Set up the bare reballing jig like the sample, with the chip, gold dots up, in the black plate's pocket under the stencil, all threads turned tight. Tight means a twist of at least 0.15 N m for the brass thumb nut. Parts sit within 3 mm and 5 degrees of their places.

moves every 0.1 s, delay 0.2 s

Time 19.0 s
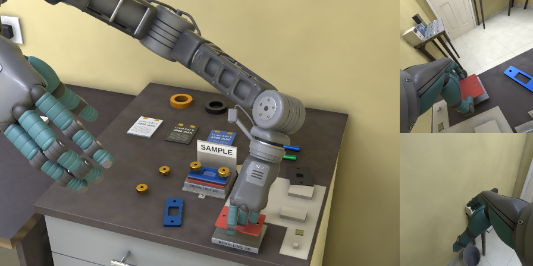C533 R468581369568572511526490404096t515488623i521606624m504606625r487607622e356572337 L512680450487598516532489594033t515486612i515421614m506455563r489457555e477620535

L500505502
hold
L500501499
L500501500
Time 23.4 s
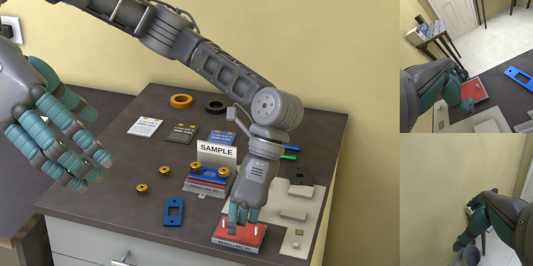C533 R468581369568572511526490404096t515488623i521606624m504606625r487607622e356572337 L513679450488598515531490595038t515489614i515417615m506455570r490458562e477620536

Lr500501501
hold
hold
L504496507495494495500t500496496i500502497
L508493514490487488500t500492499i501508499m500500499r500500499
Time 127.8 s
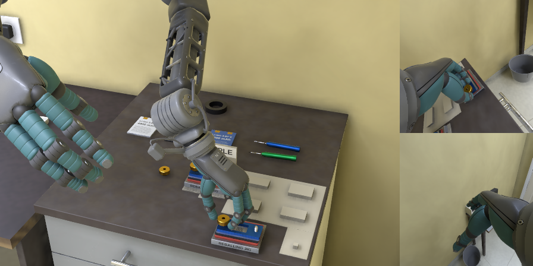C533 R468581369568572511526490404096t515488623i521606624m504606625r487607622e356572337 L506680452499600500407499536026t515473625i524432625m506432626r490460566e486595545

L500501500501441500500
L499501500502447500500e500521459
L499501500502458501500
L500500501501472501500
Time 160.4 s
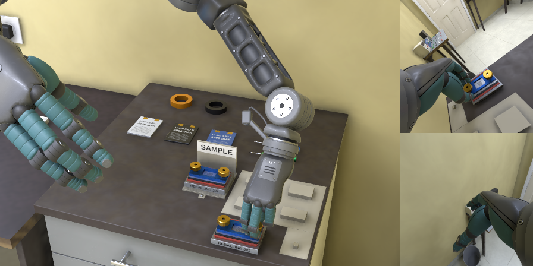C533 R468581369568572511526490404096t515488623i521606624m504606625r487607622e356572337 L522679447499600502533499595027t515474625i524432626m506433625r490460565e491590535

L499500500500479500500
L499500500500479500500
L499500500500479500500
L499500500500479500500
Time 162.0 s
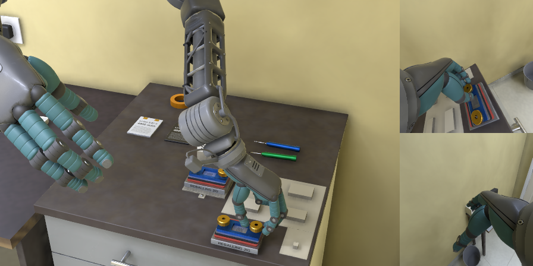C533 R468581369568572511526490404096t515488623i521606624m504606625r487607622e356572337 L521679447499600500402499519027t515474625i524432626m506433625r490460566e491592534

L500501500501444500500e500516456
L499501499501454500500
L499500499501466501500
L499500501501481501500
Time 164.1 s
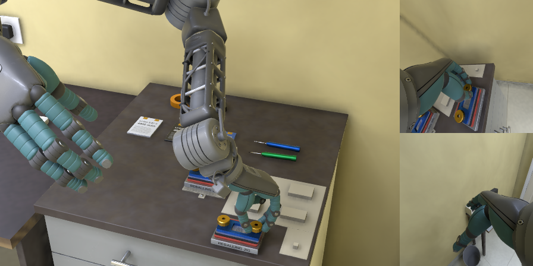C533 R468581369568572511526490404096t515488623i521606624m504606625r487607622e356572337 L521680447499600500404499474016t515469624i524439625m506438625r490460561e492598522

L500500500499559501500r500499497
L500500500499551500500
L500500500499542500500e498484513
L500500500499537501500r500499498
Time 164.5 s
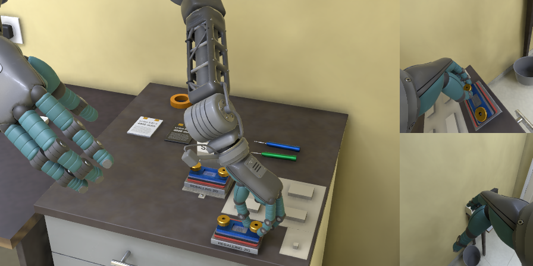C533 R468581369568572511526490404096t515488623i521606624m504606625r487607622e356572337 L521680447499600501416499554016t515469624i524439625m505438625r490459558e490590539

L501500499500532501500
L500500499500525500500e504485495
L500500499500521500500
L501500499500520500500
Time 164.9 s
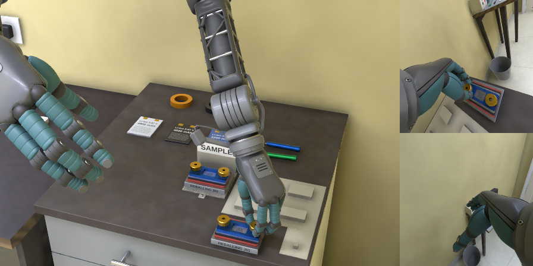C533 R468581369568572511526490404096t515488623i521606624m504606625r487607622e356572337 L521680447499600501452499587016t515469624i524439625m505438625r490458556e490584542

L501500499500519500500e502498495
L501500499500519500500t499485496m501506498r500499500
L500500499500521500500e497518503
L500500499500525500500e495526503
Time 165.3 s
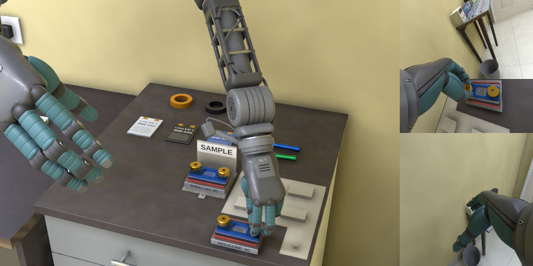C533 R468581369568572511526490404096t515488623i521606624m504606625r487607622e356572337 L521680447499600501477499597016t516469624i524439625m505439625r490458556e491580539

L500500500500529500500e495528500
L500500500499531501500e497526493
L501500500500536501500
L501501500500547500500
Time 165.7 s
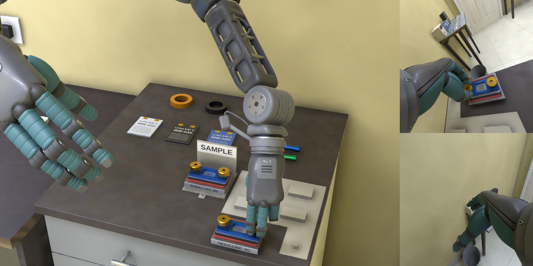C533 R468581369568572511526490404096t515488623i521606624m504606625r487607622e356572337 L521680447500600501513499599016t515470625i524439625m507438625r490457556e490588540

L500501499500557500500
L500500499500561501500
L500500499501561501500e505507435
L500500499501561500500
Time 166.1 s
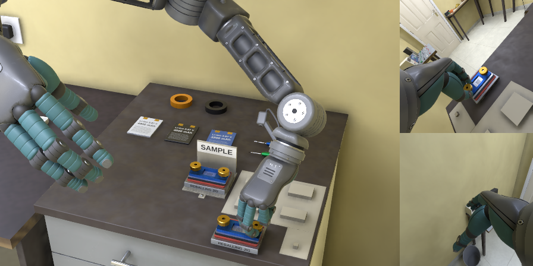C533 R468581369568572511526490404096t515488623i521606624m504606625r487607622e356572337 L521680447500600500572500569016t516469625i524439625m507438625r490457556e491596528

L500500499501562500500
L499500499501562500500t498486495e495496445
L499500499501556500500
L500500500501545500500
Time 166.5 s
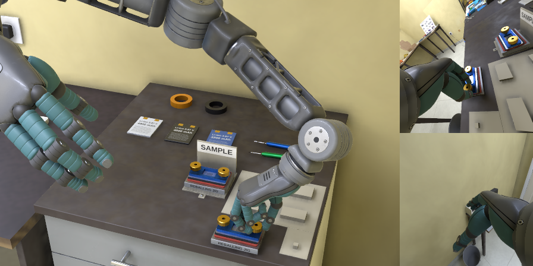C533 R468581369568572511526490404096t515488623i521606624m504606625r487607622e356572337 L522680447500600500600500491016t516469625i524438626m507438625r490457556e492599503

L499500501502530500500
L499500501502515500500
hold
hold
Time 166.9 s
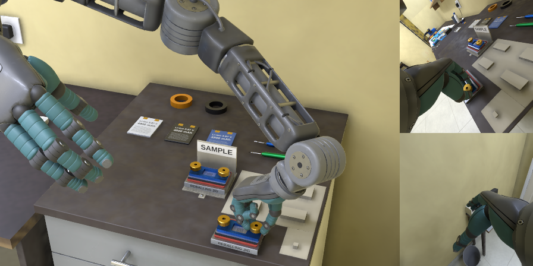C533 R468581369568572511526490404096t515488623i521606624m504606625r487607622e356572337 L522680446500600500581500442016t514469624i524439625m507438626r490457556e490597492

Lt500488497i499505498m500505498
L500500501500497500500t500495499i499502499m500502499
L500499501500487500500t500501500i500499500m500499500
L500500501500475500500t500503500i500497500m500497500e502500508
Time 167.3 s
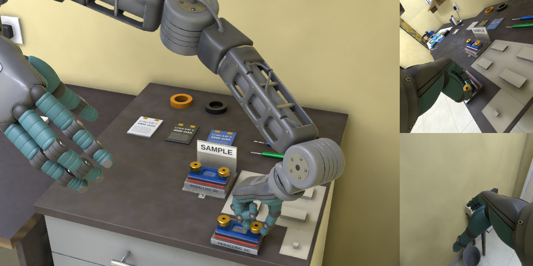C533 R468581369568572511526490404096t515488623i521606624m504606625r487607622e356572337 L522680447500600501579500439016t514469624i524439625m507438625r490457556e490597491

L500500501500459499500t500504500i500495500m500495500
L500500500500447499500m500496500
L500500501500441500500i500496500e506502548
L500500501500439500500t501500500i500498500r500502505
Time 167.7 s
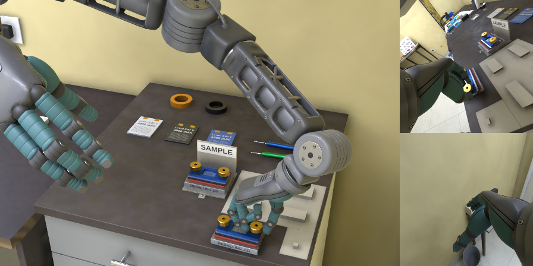C533 R468581369568572511526490404096t515488623i521606624m504606625r487607622e356572337 L522680446501600501597499477024t514473625i524435625m507434626r490457556e491597495

L500500500500439500500r500501505e500495563
L500500500499439500500r500501505
L500500500499440500500r500501505e493489559
L500499500499442500500r500501505
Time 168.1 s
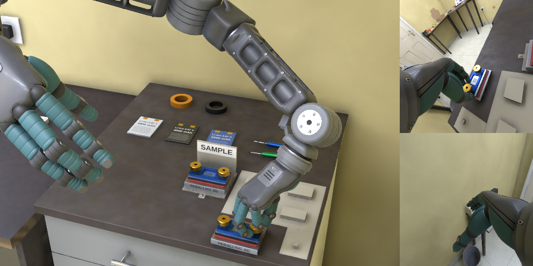C533 R468581369568572511526490404096t515488623i521606624m504606625r487607622e356572337 L521680447500600502581499558027t514474625i524433625m507432626r490458560e493597517

L499499499499452500500r500501504
L499499499499463499500e496484524
L500499499499469499500
L500499500499471499500
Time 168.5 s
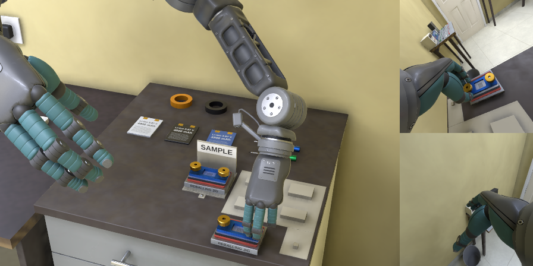C533 R468581369568572511526490404096t515488623i521606624m504606625r487607622e356572337 L521680447498600502521499598026t515474625i524433625m507432626r490460566e490592537

L499501500499474500500
L499500500500476500500e501488503
L499500499500478500500e502488500
L500499499500478500500
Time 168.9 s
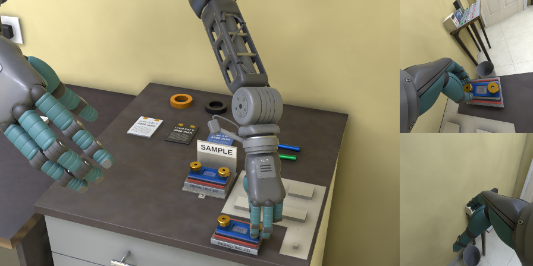C533 R468581369568572511526490404096t515488623i521606624m504606625r487607622e356572337 L521680447499600500482499598026t515474625i524433625m507432626r490460566e489587542

L500500500500478501500
L500501500500477500500
L500500500500472500500
L501499500500466499500
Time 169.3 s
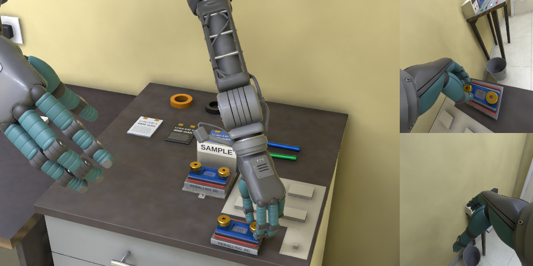C533 R468581369568572511526490404096t515488623i521606624m504606625r487607622e356572337 L521680447498600501453499588026t515474625i524433625m507432626r490460566e490585542

L501499499500462499500e501511492
L501500499499455499500
L501499498499447500500
L500500499500441500500e507519463
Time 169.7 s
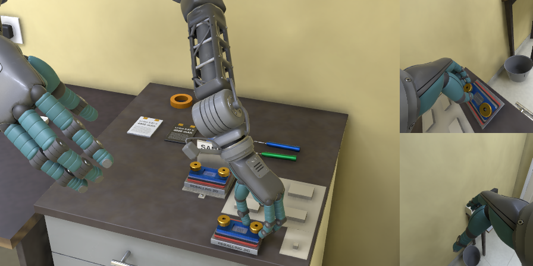C533 R468581369568572511526490404096t515488623i521606624m504606625r487607622e356572337 L521680447499600500417499556026t515474625i524433625m507432626r490460566e489590542

L500500499500439500500m500501500
L500500499501438500500e504519451
L499501500501439500500
L499500499501449500500
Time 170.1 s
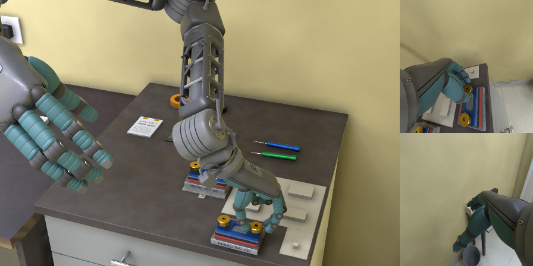C533 R468581369568572511526490404096t515488623i521606624m504606625r487607622e356572337 L522680446500600499403499478026t515474625i524433625m507432626r490460566e491597529

L499501500501461501500e497512470
L500500501501477501500
hold
L499501500500498500500
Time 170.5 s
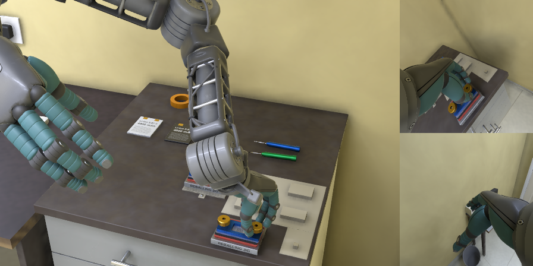C533 R468581369568572511526490404096t515488623i521606624m504606625r487607622e356572337 L521680446500600500437500422026t515474625i524433625m507433626r490460566e490604513

L499501500
hold
hold
Lt500496500i499503500m500504500
L500501500500501500500t500494500i500505500m500506500
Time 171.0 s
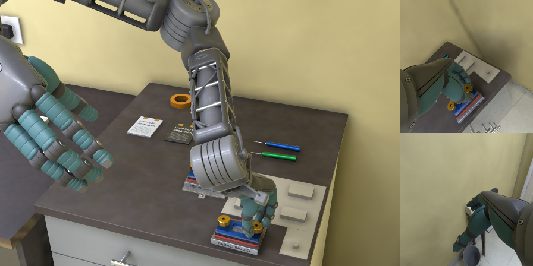C533 R468581369568572511526490404096t515488623i521606624m504606625r487607622e356572337 L521680446500600500440500420026t515474625i524433625m507433626r490460566e490604511

hold
L500501500500501500500t500498500i500505500m500501500
L500500500500502500500t500500499i500505500
L500501500500504500500i500503500
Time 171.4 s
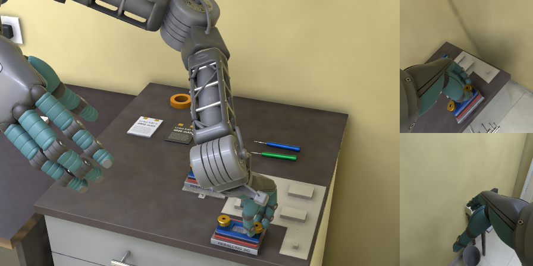C533 R468581369568572511526490404096t515488623i521606624m504606625r487607622e356572337 L521680446500600500440500420019t515470625i524437625m507437626r490460566e490604511

L500501500500514500500t501493498i499502499m499505498
L500501499500526500500t501487497i499503498m499507497r500500497
L500500499500542500500e504485529
L500500500500554500500i499504499m500506498r500500497
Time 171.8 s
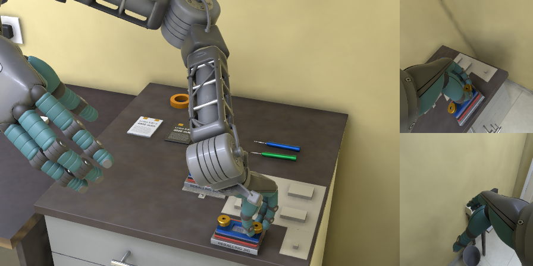C533 R468581369568572511526490404096t515488623i521606624m504606625r487607622e356572337 L521680446500600500433500426018t515471624i524439626m507437626r490460566e490604512

L500500500500560501500i499505499r500500497
L500500500500561501500t500487497m500507498r500500497e496479546
L500500500499561500500t500485496i499506498
L500500500499559500500m500508497r500500497
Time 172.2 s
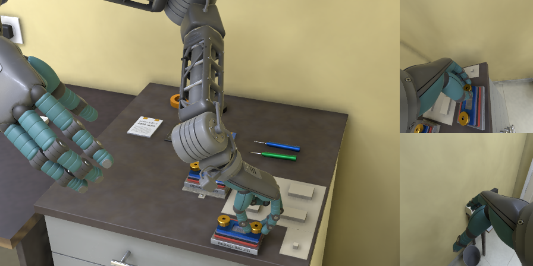C533 R468581369568572511526490404096t515488623i521606624m504606625r487607622e356572337 L521680446499600501400499497016t515469624i524438625m506437625r490460562e491597527

L500500500499550500500
L501500500499541501500r500499497e499483512
L500500500499536501500
L501500500500532500500
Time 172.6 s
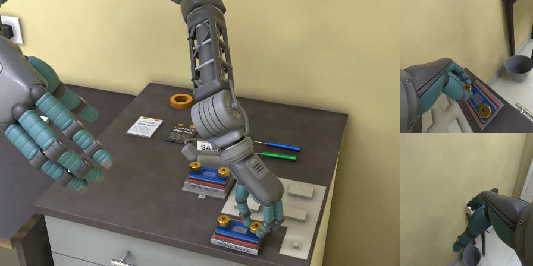C533 R468581369568572511526490404096t515488623i521606624m504606625r487607622e356572337 L521680446499600501426499567016t515469624i524439625m506438626r490460558e489590541

L500500500500526500500r500499499e505486493
L500500499500522500500
L501500499500521500500
L501500499500521500500t499485495r499499499e501501497
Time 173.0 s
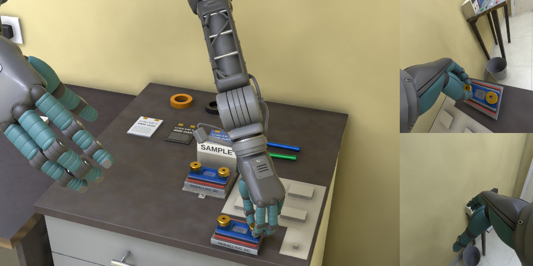C533 R468581369568572511526490404096t515488623i521606624m504606625r487607622e356572337 L521680446499600501456499590016t515469624i524439625m506438626r490458557e490584541

L501500499500521500500
L501500500500523500500e496522502
L501500499500528500500e495527500
L501500499499532501500e496529494
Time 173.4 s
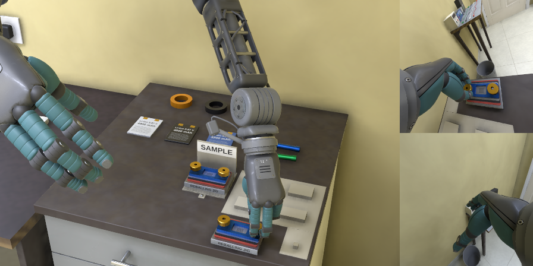C533 R468581369568572511526490404096t515488623i521606624m504606625r487607622e356573337 L521680446499600501488499599016t515469624i524439625m506438625r489457556e491583540

L501500499499534501500
L501500500500543501500
L501500499501553500500
L501500499500560500500
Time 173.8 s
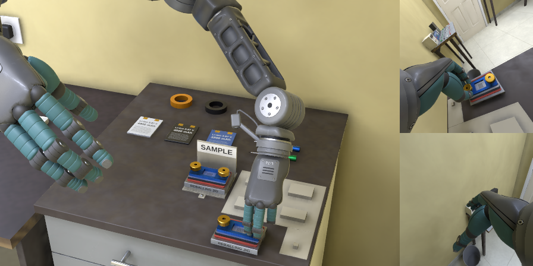C533 R468581369568572511526490404096t515488623i521606624m504606625r487607622e356572337 L521680447499600500532500595016t515469624i524439625m506438625r489457555e490593537

L500500499500562500500
L500500499501562501500t497485496m500507498
L500500499501562501500e498500434
L500500499501563500500
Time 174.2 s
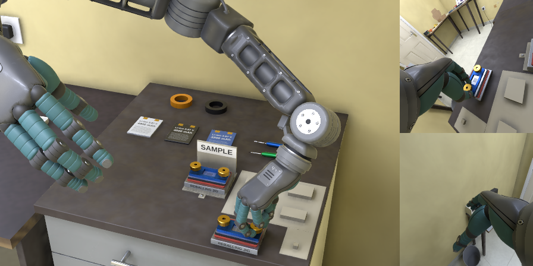C533 R468581369568572511526490404096t515488623i521606624m504606625r487607622e356572337 L521680446500600500592500540016t516469624i524438625m506438625r489457555e492599518

L499500499501562500500e494493453
L499500499502552500500
L499500499502540500500
L499500500501524500500
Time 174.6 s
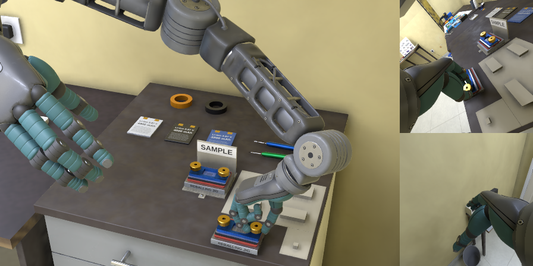C533 R468581369568572511525490404096t515488623i521606624m504606625r487607622e356572337 L522680446500600500590500457016t514468624i524438625m507437626r489457555e491598495

L499500500
hold
Lt499487496i499507498m499509496
Lt499488496i499506498m500508496
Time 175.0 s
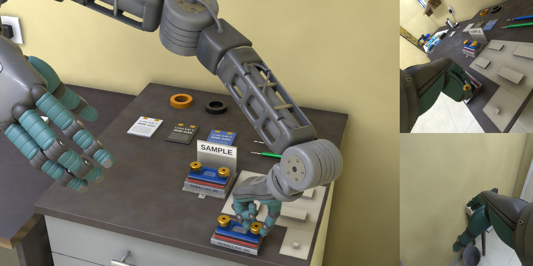C533 R468581369568572511526490404096t515488623i521606624m504606625r487607622e356572337 L522680446500600500575500434016t514468624i524438625m507437626r489457555e490597491

Lt500495499i500502500m500503499
L499500500500499500500t500501500i500499500m500499500
L499500500500490500500t500502500i500497500m500497500
L499500500500478500500t500504500i500495500m500495500
L500500501501461500500t500504500i499494500m500495500r500501504
L500500501500448500500i500496500m500497500r500501505e506503527
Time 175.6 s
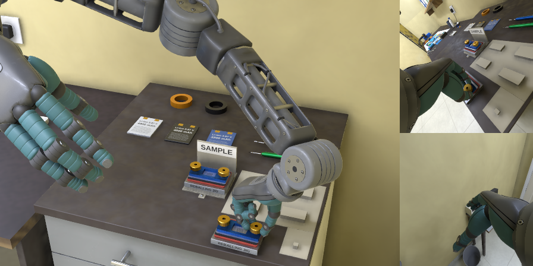C533 R468581369568572511526490404096t515488623i521606624m504606625r487607622e356572337 L522680446500600500576500435019t514470625i524437625m506436626r489457555e490597491

L501501501500440500500t501501500i500499500m500500499r500500506
L501500501500439500500i500501500r501501505
L500500501500438500500r501501505e503497563
L500500500500438499500
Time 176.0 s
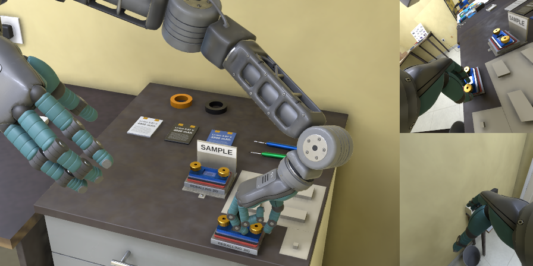C533 R468581369568572511526490404096t515488623i521606624m504606625r487607622e356572337 L521680446500600501600500499028t514474625i524432625m506432626r489458560e491599501

L500500501499438499500r500501503
L499499500499439499500e492487558
L498499500499448500500
L499499499498459500500e495484528
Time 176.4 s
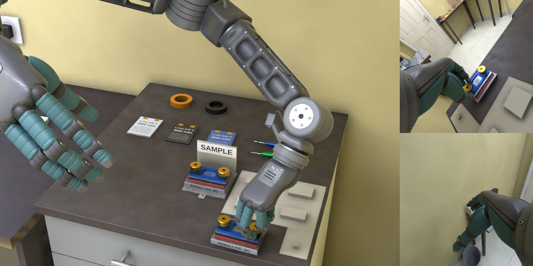C533 R468581369568572511526490404096t515488623i521606624m504606625r487607622e356572337 L522680446500600502565498576027t515474625i524433625m506432625r490459565e491597526

L500500499499467499500
L500500500500469499500
L499500500500472500500
L499499499499474500500e501487504
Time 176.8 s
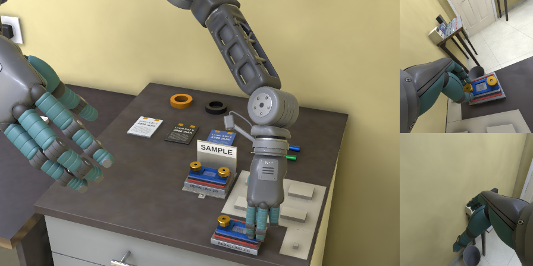C533 R468581369568572511526490404096t515488623i521606624m504606625r487607622e356572337 L521680446499600501508499600027t515474625i524433625m506432625r490460566e489591540

L499500499499476500500
L499500499499477500500
L499501500500477501500
L500500500500474500500
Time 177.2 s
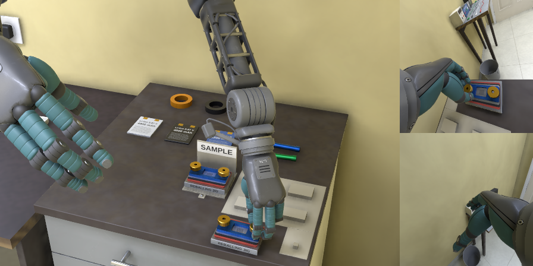C533 R468581369568572511526490404096t515488623i521606624m504606625r487607622e356572337 L521680446499600501475499597027t515474625i524433625m506432625r490460566e489586542

L501499500500469500500e498509501
L501499500500465499500
L501499499500462499500
L501500499500453500500
